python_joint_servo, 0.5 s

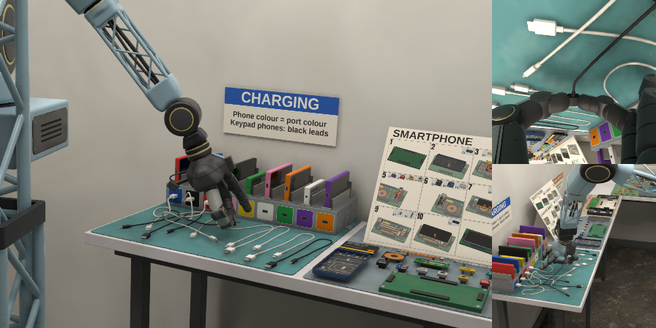R joints -11 66 -42 110 -100 -13 95, 626 -346 32, 7 -43 -90, 100 2 6, 9, tips 0 -18 158, 30 104 173, 0 14 160, -30 97 175. Torso joints 645. Camera -938 -542 495, 97 10 -20, 12 -99 5
arm.servo_j([-0.196, 1.159, -0.736, 1.926, -1.754, -0.234, 1.664])
arm.gripper.move(0.009)
arm.move_thumb(0.000, -0.018, 0.158)
arm.move_index(0.030, 0.104, 0.173)
arm.move_middle(0.000, 0.014, 0.160)
arm.move_ring(-0.030, 0.097, 0.175)
torso.move(0.645)

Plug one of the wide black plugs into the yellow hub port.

arm.servo_j([-0.162, 1.090, -0.704, 1.961, -1.749, -0.219, 1.517])
arm.gripper.move(0.000)
arm.move_thumb(0.000, -0.008, 0.153)
arm.move_index(0.030, 0.110, 0.169)
arm.move_middle(0.000, -0.002, 0.151)
arm.move_ring(-0.030, 0.096, 0.176)
